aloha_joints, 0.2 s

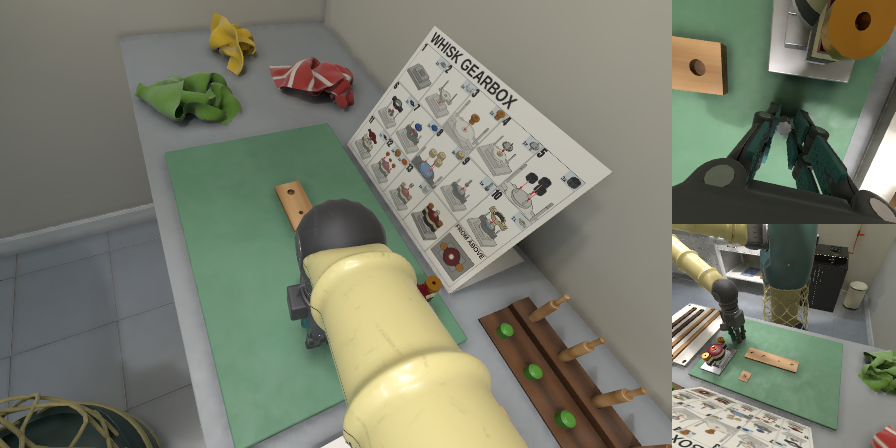R joints 120 51 47 117 98 66 88, 654 -263 860, 1 0 -100, -50 -86 0, 20. Torso joints 587. Base. Camera 498 -362 1361, 49 35 -80, 70 -71 12
[2.092, 0.896, 0.823, 2.045, 1.714, 1.145, 1.528, 0.18, 0.587, 0.000, 0.000, 0.000]

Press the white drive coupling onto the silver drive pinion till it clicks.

[2.091, 0.896, 0.823, 2.044, 1.714, 1.144, 1.528, 0.07, 0.587, 0.000, 0.000, 0.000]
